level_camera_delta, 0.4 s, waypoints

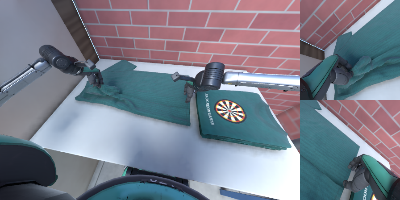R 176 398 318, -2 100 -8, 18 8 98, 41, tips 15 19 124, 21 74 125, 4 75 125, -13 75 121, -28 77 109. L -280 373 377, -2 99 -13, -17 -13 -98, 0, tips 17 -49 121, 21 -60 127, 4 -52 124, -12 -49 122, -28 -51 109. Base. Head 10 45. Camera 1272, -2 80 60, 100 2 0

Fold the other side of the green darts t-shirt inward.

R500500500500500500501t500499500m500500500r500500500l500500500 L499519489497500500500t504469479i498530485m502508496r500500500l500500500 B500500500
